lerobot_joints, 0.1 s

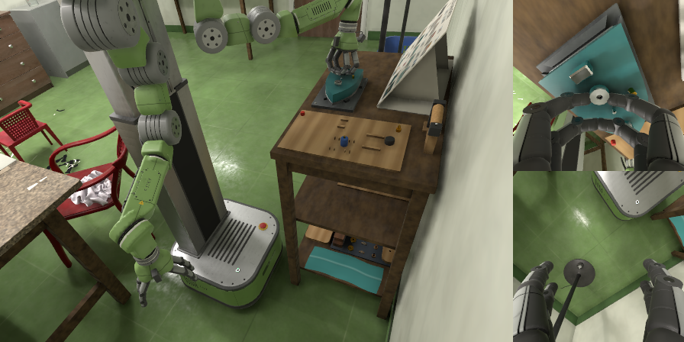R joints 68 -35 39 79 149 99 29, 175 -430 689, 0 0 -100, 60 80 0, 126, tips 18 -74 147, 18 74 147, -18 74 147, -18 -74 147. L joints 40 -11 86 26 128 147 -131, 404 426 923, -7 -22 -97, 83 -55 6, 17, tips 19 17 131, 18 -16 131, -18 -5 127, -18 5 128. Torso joints 733. Base. Camera 692 -651 1483, -42 61 -67, 88 45 -14
{"right_j1.pos": 67.8, "right_j2.pos": -34.7, "right_j3.pos": 38.8, "right_j4.pos": 78.6, "right_j5.pos": 149.5, "right_j6.pos": 99.5, "right_j7.pos": 28.8, "right_grip.pos": 100, "right_thumb_x.pos": 18.4, "right_thumb_y.pos": -73.9, "right_thumb_z.pos": 146.7, "right_index_x.pos": 18.4, "right_index_y.pos": 73.7, "right_index_z.pos": 146.7, "right_middle_x.pos": -18.4, "right_middle_y.pos": 73.7, "right_middle_z.pos": 146.7, "right_ring_x.pos": -18.4, "right_ring_y.pos": -73.7, "right_ring_z.pos": 146.7, "left_j1.pos": 39.8, "left_j2.pos": -11.2, "left_j3.pos": 85.7, "left_j4.pos": 26.5, "left_j5.pos": 128.1, "left_j6.pos": 147.4, "left_j7.pos": -130.9, "left_grip.pos": 14, "left_thumb_x.pos": 18.7, "left_thumb_y.pos": 17.4, "left_thumb_z.pos": 130.7, "left_index_x.pos": 18.4, "left_index_y.pos": -16.0, "left_index_z.pos": 130.5, "left_middle_x.pos": -18.4, "left_middle_y.pos": -5.5, "left_middle_z.pos": 127.4, "left_ring_x.pos": -18.4, "left_ring_y.pos": 5.1, "left_ring_z.pos": 127.7, "t1.pos": 732.7, "forward.pos": 0.0, "left.pos": 0.0, "turn_left.pos": 0.0}

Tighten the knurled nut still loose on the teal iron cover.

{"right_j1.pos": 67.6, "right_j2.pos": -34.8, "right_j3.pos": 38.8, "right_j4.pos": 78.6, "right_j5.pos": 149.4, "right_j6.pos": 99.5, "right_j7.pos": 29.0, "right_grip.pos": 100, "right_thumb_x.pos": 18.4, "right_thumb_y.pos": -73.8, "right_thumb_z.pos": 146.7, "right_index_x.pos": 18.4, "right_index_y.pos": 73.6, "right_index_z.pos": 146.7, "right_middle_x.pos": -18.4, "right_middle_y.pos": 73.6, "right_middle_z.pos": 146.7, "right_ring_x.pos": -18.4, "right_ring_y.pos": -73.6, "right_ring_z.pos": 146.7, "left_j1.pos": 39.2, "left_j2.pos": -9.2, "left_j3.pos": 87.3, "left_j4.pos": 21.3, "left_j5.pos": 127.2, "left_j6.pos": 145.9, "left_j7.pos": -141.8, "left_grip.pos": 2, "left_thumb_x.pos": 18.5, "left_thumb_y.pos": 0.3, "left_thumb_z.pos": 120.7, "left_index_x.pos": 17.4, "left_index_y.pos": 10.2, "left_index_z.pos": 113.2, "left_middle_x.pos": -18.4, "left_middle_y.pos": 11.0, "left_middle_z.pos": 115.3, "left_ring_x.pos": -18.4, "left_ring_y.pos": -11.4, "left_ring_z.pos": 115.1, "t1.pos": 732.7, "forward.pos": 0.1, "left.pos": 0.2, "turn_left.pos": 0.0}
